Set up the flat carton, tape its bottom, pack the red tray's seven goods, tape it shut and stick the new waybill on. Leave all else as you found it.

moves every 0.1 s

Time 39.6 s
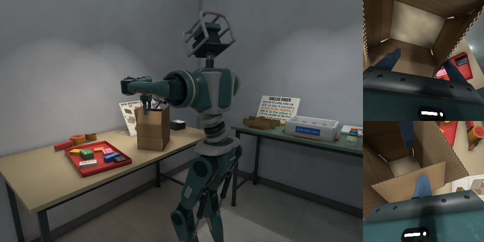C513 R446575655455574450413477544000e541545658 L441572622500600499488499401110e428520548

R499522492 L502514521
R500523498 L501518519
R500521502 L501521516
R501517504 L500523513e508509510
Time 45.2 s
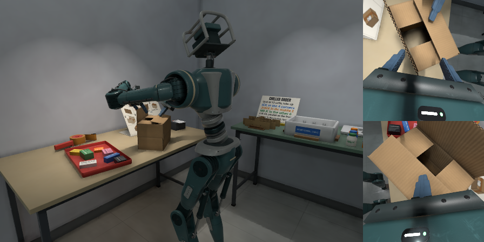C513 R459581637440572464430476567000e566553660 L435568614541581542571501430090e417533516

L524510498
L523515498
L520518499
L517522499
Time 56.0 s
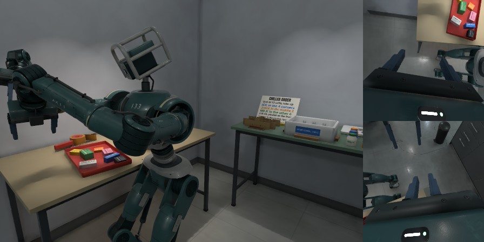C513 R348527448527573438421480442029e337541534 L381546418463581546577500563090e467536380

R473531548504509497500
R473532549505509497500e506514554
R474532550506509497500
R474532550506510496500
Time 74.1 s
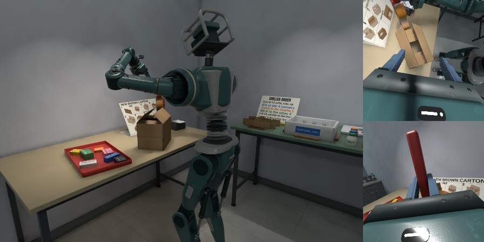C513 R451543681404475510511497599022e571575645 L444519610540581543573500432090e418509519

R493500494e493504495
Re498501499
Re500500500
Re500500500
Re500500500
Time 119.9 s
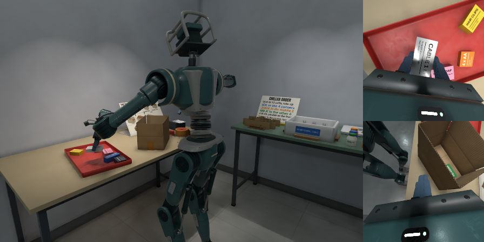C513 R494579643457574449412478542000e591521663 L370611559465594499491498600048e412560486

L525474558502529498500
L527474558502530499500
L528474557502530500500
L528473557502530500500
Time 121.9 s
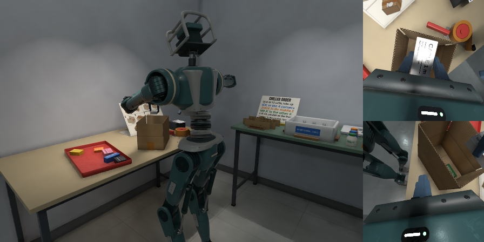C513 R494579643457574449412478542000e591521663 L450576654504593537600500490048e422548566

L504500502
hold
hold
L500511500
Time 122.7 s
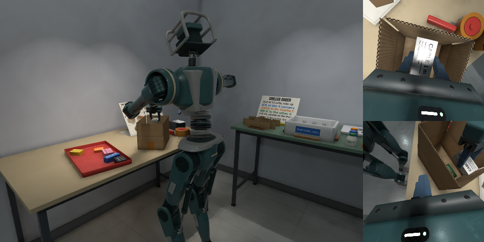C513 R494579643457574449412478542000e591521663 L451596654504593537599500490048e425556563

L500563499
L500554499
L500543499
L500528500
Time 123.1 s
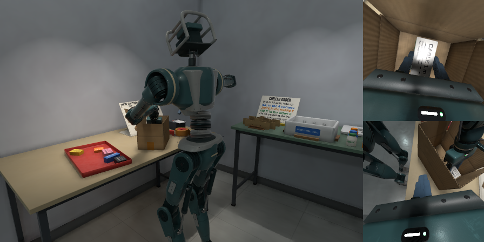C513 R494579643457574449412478542000e591521663 L451617654504593537599500490048e430564560

L500516500500500500515
L500506500
hold
L500500500
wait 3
L500500500
hold
hold
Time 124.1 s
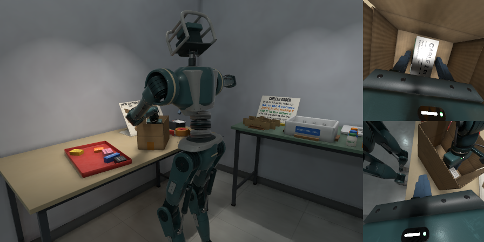C513 R494579643457574449412478542000e591521663 L451620654504593538599500490063e431566560

L500492500
L500481500
L500464501
L500450501
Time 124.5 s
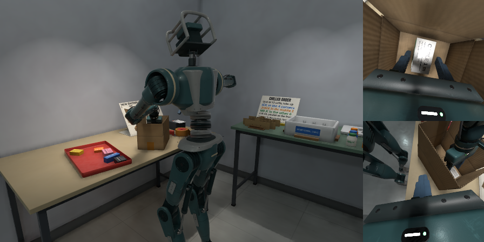C513 R494579643457574449412478542000e591521663 L451612654504593538599500490063e428563560

L500439500
L499436499500500499533
L492441495499500499500e489479505
L482452488498499500500
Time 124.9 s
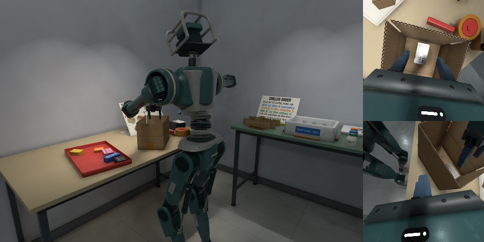C513 R494579643457574449412477542000e591521663 L450586653504593537599500490074e423554563

L467467477496499500500
L455480467495498500500
L449489460495498499500
L449494457495498499500
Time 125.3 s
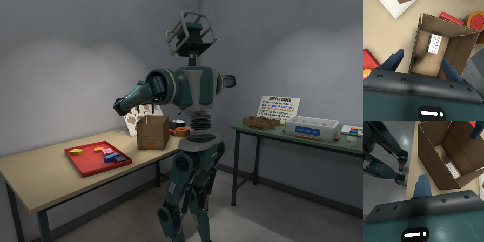C513 R494579643457574449412478542000e591521663 L432576640503595532600499492096e412549554

L450500456494498499500
L451505456494498499500e482501462
L451510455494498498500e486503461
L452514455495498498500e488503461
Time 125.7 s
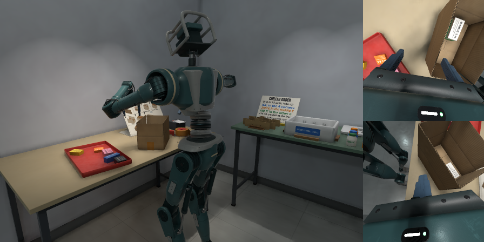C513 R494579643457574449412478542000e591521663 L411577622504597525600497495096e404549537

L453518454494497498500
L455520455494497498500
L456521454495497499500
L457522454495497499500
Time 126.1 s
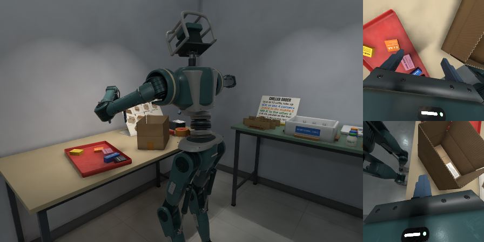C513 R494579643457574449412478542000e591521663 L391585603506598517600494500096e400549521

L457522452495497499500
L458521453495497500500
L458521452495497501500
L457520451495498501500
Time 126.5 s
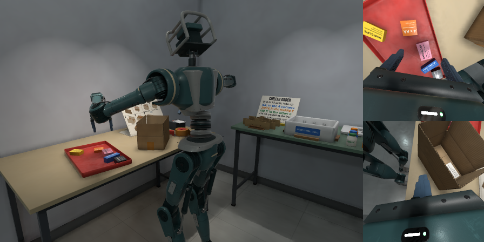C513 R494579643457574449412478542000e591521663 L372595583506599511600494505096e399548509

L457518451495497501500
L458518451496497502500
L459519451496497502500
L459519450496496502500
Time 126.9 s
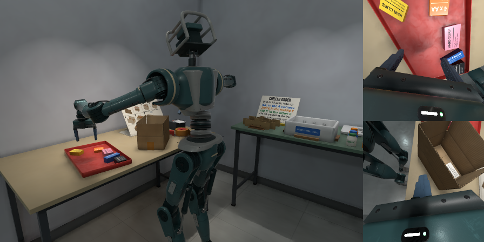C513 R494579643457574449412477542000e591521663 L353603562504600505600496509096e399546502

L461518450497496502500
L464517451497497503500
L474514461498497502500
L484509475498498502500
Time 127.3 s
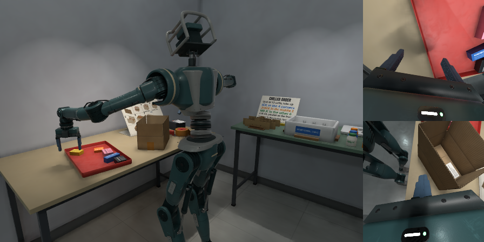C513 R494579643457574449412478542000e591521663 L338610543501600501599499514096e399545500

L492504488
hold
L500500500500500500500
hold
B500500499
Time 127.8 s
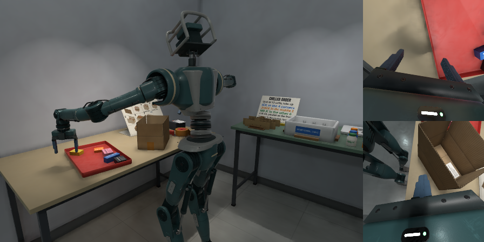C513 R494579643457574449412478542000e591521663 L336611540500600500599500515096e399545500

B499504491
B499511475
B498520458
B498526444
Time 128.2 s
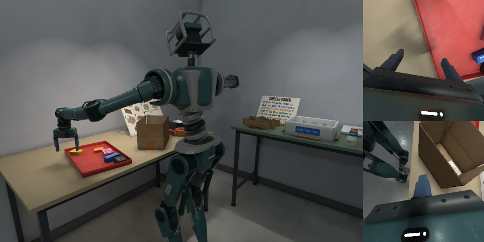C513 R498579641453574452415478548000e596521654 L334611549500600500600500508096e394545505

B498529436
B499531433
B499530436
B499526444
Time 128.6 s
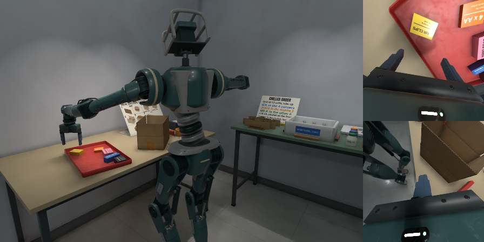C513 R508579633445574462426477563000e607521628 L329611574500600500599500489096e380545520

B499519457
B499511473
hold
hold
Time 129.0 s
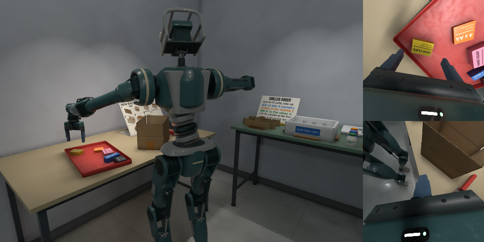C513 R512579629442574467432477570000e610521615 L328611587500600500598500480096e374545528

hold
hold
hold
L499511500500500500497
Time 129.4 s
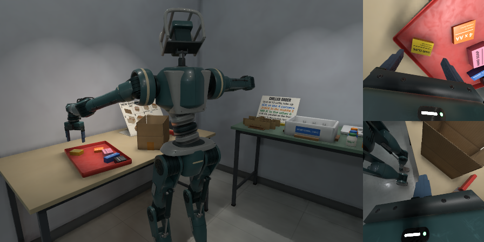C513 R512579629442574467432478569000e610521616 L328611586500600500598500480096e374545527

L498524500
L499538500
L499544499
L499537499
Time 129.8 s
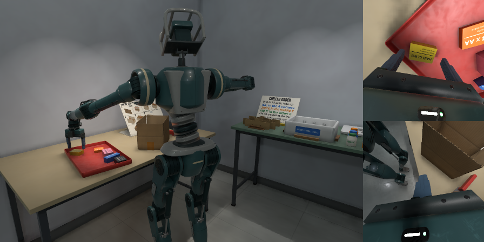C513 R512579629442574467432478569000e610521616 L328625586500600500598500480093e378550533

L499524500
L500510500
L500503500
hold
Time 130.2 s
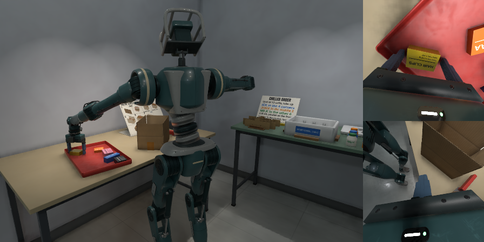C513 R512579629442574467432478569000e610521616 L328632586500600500598500480093e380552537

hold
hold
hold
L500500500500500500466
hold
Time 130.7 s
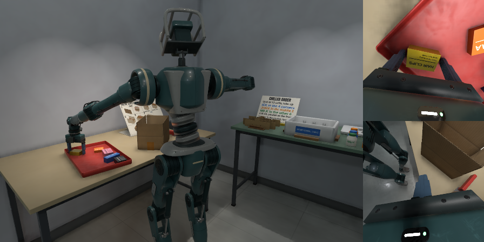C513 R512579629442574467432478569000e610521616 L328632586500600500598500480085e380552538

hold
hold
hold
hold
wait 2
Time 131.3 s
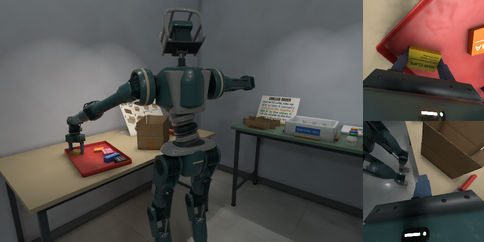C513 R512579629442574467432478569000e610521616 L328632586500600500598500480067e380552538

L500496500
L500488500
L503477502
L509467507500501499500
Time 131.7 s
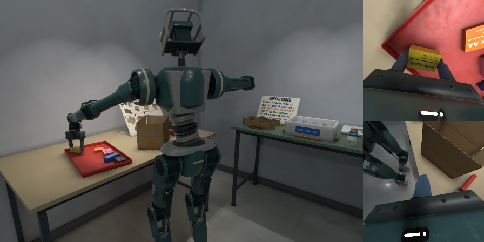C513 R512579629442574467432478569000e610521616 L329625587500600500598500480067e378550534

L521465514499502498500
L536468522498502497500
L546472526497503496500
L550473525497503496500
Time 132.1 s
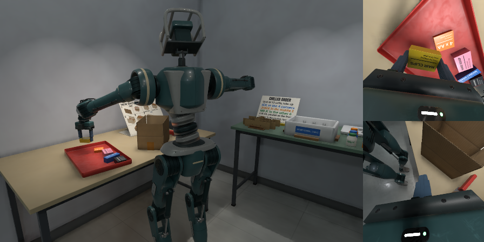C513 R512579629442574467432478569000e610521616 L344612595504600497597496476067e376547530

L553473524498503497500
L554473523498503497500
L553473523499503497500
L552472524499503497500
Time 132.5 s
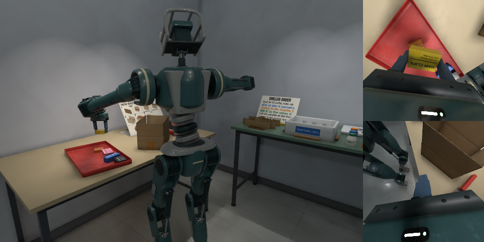C513 R512579629442574467432478569000e610521616 L367600604507600494596492472067e376546532

L553471524500503497500
L552471523500503498500e507502522
L552471523501503499500e506496524
L552472522501503499500e504486525
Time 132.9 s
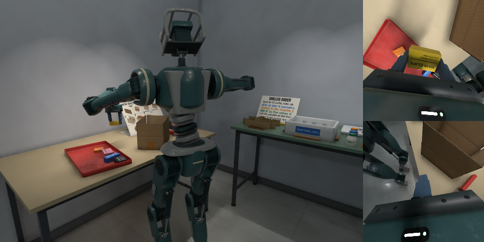C513 R512579629442574467432478569000e610521616 L390587614508600495594490468067e378546541

L554474521501503499500e504480527
L556477521e506479529
L556480520501502500500e510482531
L557484519501503501500e514484532
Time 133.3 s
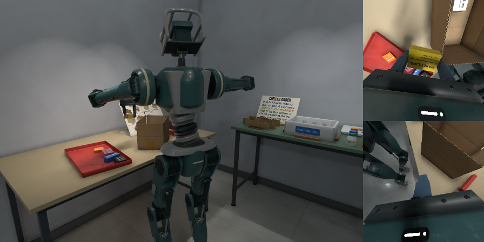C513 R512579629442574467432478569000e610521616 L414578622508600495593491464067e381537553

L559488518501503501500e520489535
L559492518501503502500e525492537
L560496518501503502500e527489536
L560499518502503502500e530488535
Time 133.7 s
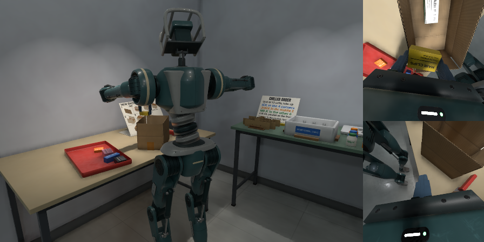C513 R512579629442574467432478569000e610521616 L439575629504600496592494460067e391533568

L559501517502502502500e534495532
L559503516503502503500
L550504513503502502500
L536503509502501502500
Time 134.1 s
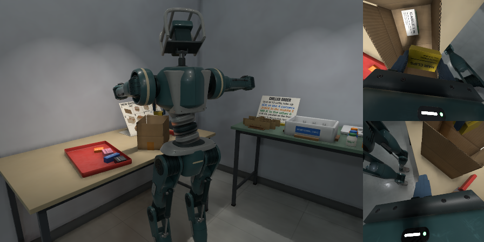C513 R512579630442574467432478569000e610521616 L462577634500600499590499457067e407531581

L521501504
L509500501501501500500
hold
hold
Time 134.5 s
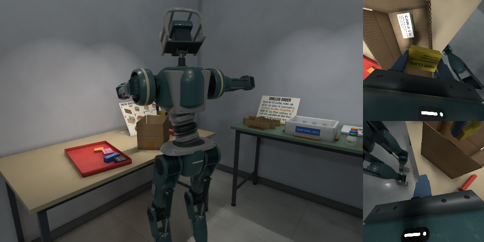C513 R512579629442574467432478569000e610521616 L466577635500600500590500457067e411531583

hold
B500498504
B501492517
B503484534
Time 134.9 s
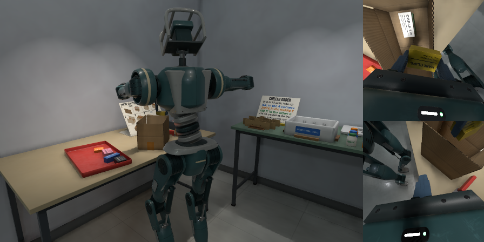C513 R511578631443574465429477567000e609521618 L464577634500600500592500460067e411531582

B505477550
B507472561
L500500501 B507470566
B507470566
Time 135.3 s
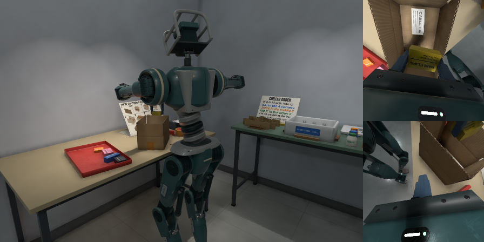C513 R501579639450574455418478553000e602521643 L455577635500600500597500477067e412531574

B506473560
B505478549
B504485534
B502493517
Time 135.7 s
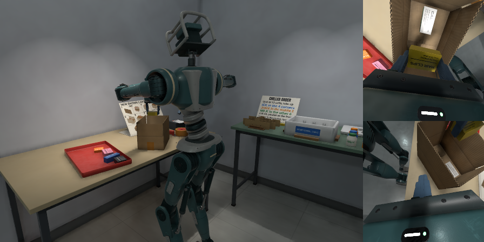C513 R494579645457574449412478542000e591521663 L448577634500600500599500490067e414531567

hold
hold
hold
hold
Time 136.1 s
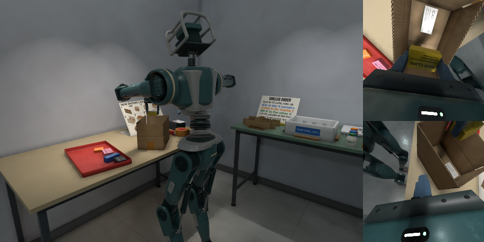C513 R494579644457574449412478542000e590521664 L448577633500600500599500490067e414531567

hold
hold
L501510500
L501522501
L500540501
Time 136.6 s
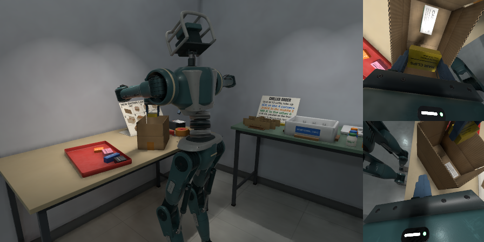C513 R494579644457574449412478542000e590521664 L448581634500600500599500490067e414533566

L500553500
L501561499
L500561500
L500561500
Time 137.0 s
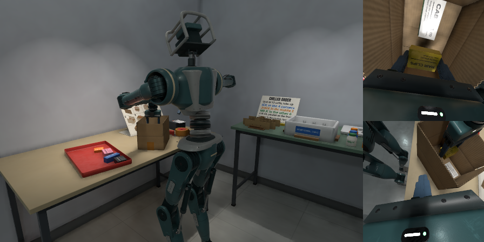C513 R494579644457574449412478542000e590521664 L449605634500600500600500490067e417544565

L500559499
L500550499
L500538500
L500525500
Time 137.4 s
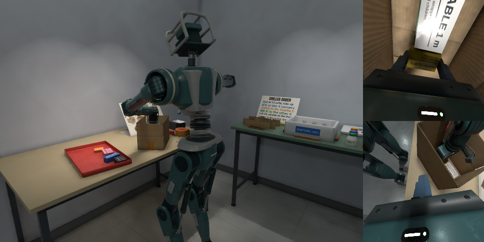C513 R494579644457574449412478542000e590521664 L449627634500600500600500490067e423554565

L500514500500500500515
L500506500
L500502500
hold
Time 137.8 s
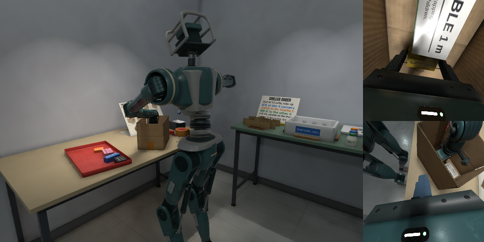C513 R494579644457574449412478542000e590521664 L449631634500600500600500490082e424555565

hold
hold
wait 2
L500492500
L500481500
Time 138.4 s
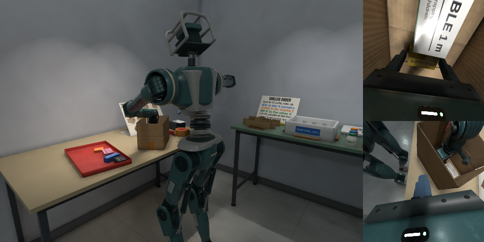C513 R494579644457574449412478542000e590521664 L449628634500600500600500490082e424555565

L500465500
L500452500
L500443501
L500438501
